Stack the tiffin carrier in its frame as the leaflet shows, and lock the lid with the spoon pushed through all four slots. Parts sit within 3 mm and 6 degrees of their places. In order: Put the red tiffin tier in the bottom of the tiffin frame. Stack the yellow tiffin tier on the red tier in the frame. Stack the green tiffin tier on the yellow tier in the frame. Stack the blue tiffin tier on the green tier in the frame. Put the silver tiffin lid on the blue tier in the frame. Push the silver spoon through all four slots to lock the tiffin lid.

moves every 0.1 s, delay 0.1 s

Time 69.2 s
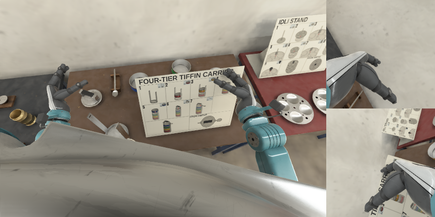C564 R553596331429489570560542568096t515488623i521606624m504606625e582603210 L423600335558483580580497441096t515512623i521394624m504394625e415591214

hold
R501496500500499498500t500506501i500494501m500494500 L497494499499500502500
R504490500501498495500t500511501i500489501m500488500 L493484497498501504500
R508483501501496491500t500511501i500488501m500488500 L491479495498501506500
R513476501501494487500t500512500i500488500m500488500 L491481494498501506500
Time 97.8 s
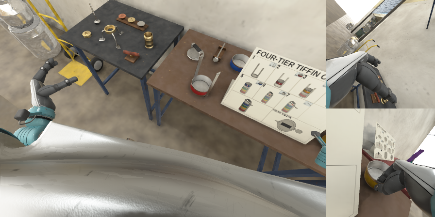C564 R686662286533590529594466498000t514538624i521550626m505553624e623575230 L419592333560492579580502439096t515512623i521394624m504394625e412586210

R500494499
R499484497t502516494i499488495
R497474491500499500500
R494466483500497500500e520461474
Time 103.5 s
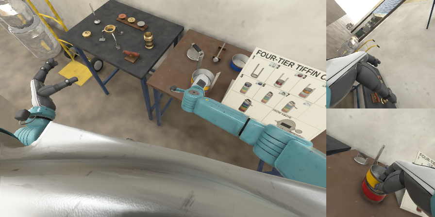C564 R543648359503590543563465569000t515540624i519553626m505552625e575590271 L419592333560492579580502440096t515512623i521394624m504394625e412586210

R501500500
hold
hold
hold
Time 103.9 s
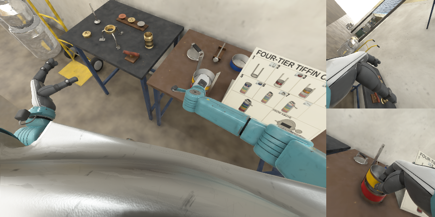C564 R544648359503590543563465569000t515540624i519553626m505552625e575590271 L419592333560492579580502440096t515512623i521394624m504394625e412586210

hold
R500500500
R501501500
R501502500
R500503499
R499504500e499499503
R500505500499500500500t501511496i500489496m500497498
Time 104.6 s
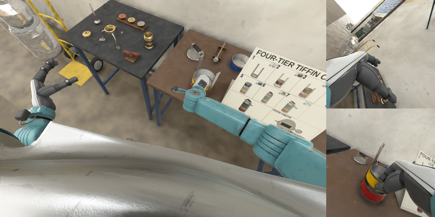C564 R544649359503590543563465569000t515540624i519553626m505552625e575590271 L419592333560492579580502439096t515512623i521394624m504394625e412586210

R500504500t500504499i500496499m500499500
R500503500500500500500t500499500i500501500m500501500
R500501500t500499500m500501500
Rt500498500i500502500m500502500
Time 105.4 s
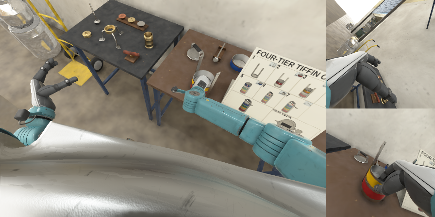C564 R544650359503591542563465570011t515533624i519560626m505558625e575590272 L419592333560492579580502440096t515512623i521394624m504394625e412586210

Ri501501500
hold
Ri501500500
R500494499 L500500501500501502500t500495501i500505501m500506500
R500485499 L500499503500503505500t500489501i500511501m500511500
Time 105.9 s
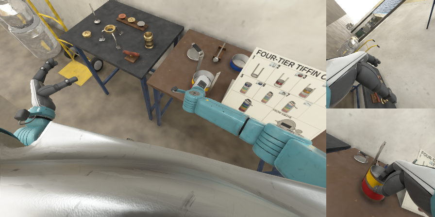C564 R544649359503591542563465569013t515533624i521561625m505560625e575590272 L419592333561492579579503439096t515511623i521396625m504395625e411586210

R497477498 L499500508500505508500t500489501i500512501m500512500
R491474494 L499502514501507512500t500488500i500512500m500512500
R486474484 L500505520501508514500t500488500i500511500m500512500
R484475472499500499500e508501495 L500508525500509515500t500488500i500511500m500512500
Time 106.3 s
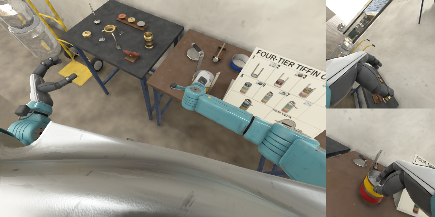C564 R541639355503590542563465570013t515533624i521561625m505560625e579589271 L419593338569502573572515432069t515496624i521412626m504411625e401583217

R495479463499501498500e516502489 L501510529500509516500t500487500i500511500m500512500
R514484460e529502482 L501511531500509516500t500489500i500511500m500512500
R531487460e539500476 L501512532500509516500t500490500i500512500m500512500
R539488463e543495473 L502512531500509516500t500491500i500513500m500512500
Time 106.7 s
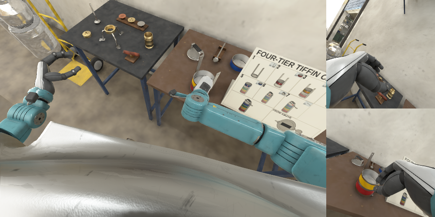C564 R545631339505591542563465569013t515533624i521561625m505560625e590590264 L419598350576518563557530423041t515482624i521426626m504426625e388580234

R541488465499500499500e543491472 L502511531501509516500t500491500i500511500m500511500
R541487466e542488471 L501511530501509516500t500490500i500506500m500505500
R542487467e541484470 L501511529500509516500t500499499i500503499
R543487468e540479468 L502511528500508516500t501490497i500509497m500505498
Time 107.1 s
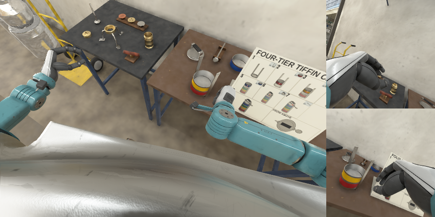C564 R562626325505591541562465570013t515533624i521561625m505560625e608585252 L420604363577535553537542417022t515472624i521436626m504435625e381574252

R541488469500501499500e536477468 L502510528500508516500t500498500i500501500m500502500
R537489471 L502510527500509516500t500493499i500503499m500502499
R530491477 L501509526500509516500t501489497i500506498m500503499
R521494484499500500500 L501508524500508515500t500502500i500498500m500499500
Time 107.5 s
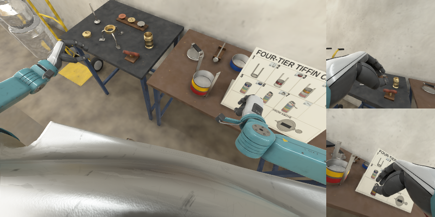C564 R578621313506591542563464569013t515533624i521561625m505560625e621575239 L421609374573552543515549414010t516465623i521442624m504438624e379568269

R512497491 L500507519500506512500t499505502i500495502
R505499496 L500505513500504508500
L500503507500502504500m500499501
L500501503500501502500
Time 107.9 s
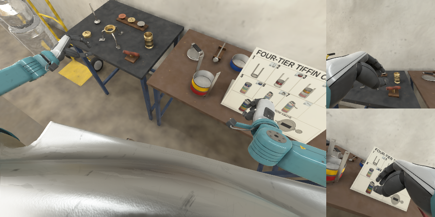C564 R581620311506591541563465569013t515533624i521561625m505560625e624572236 L421611380569561539503551414018t515470625i521437626m504437625e381565277

L501500501500500501500
hold
L500500500
hold
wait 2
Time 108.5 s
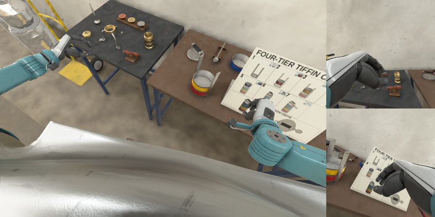C564 R581620311506591541563465569013t515533624i521561625m505560625e624572236 L421611380568562539503551414019t515470625i521437626m504437625e381565278

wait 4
L499500500 B501501498
B503500492
B507498482
L501500500 B512497472
B516496463
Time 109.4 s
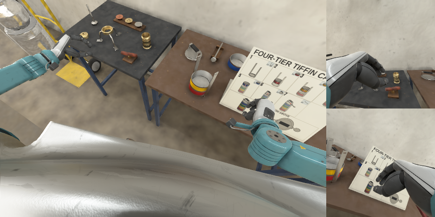C564 R581620311506591541563465569013t515533624i521561625m505560625e625572236 L421611380569562539503551414019t515470625i521437626m504437625e382565280

B519495455
B522494447
B525493440
B528492434
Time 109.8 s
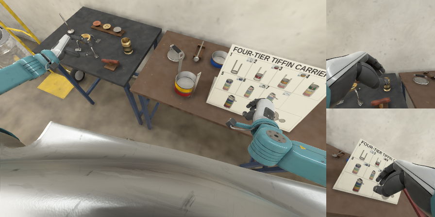C564 R581620311506591541563465569013t515533624i521561625m505560625e625572235 L421611380568562539503551414019t515470625i521437626m504437625e383565282

B530491430
B531490426
B532490422
B533490420
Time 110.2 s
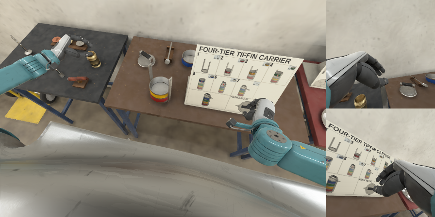C564 R581620311506591541563465569013t515533624i521561625m505560625e625572234 L421611380568562539503550414019t515470625i521437626m504437625e383565283

B533490421
B533490422
B532490423
B531491425
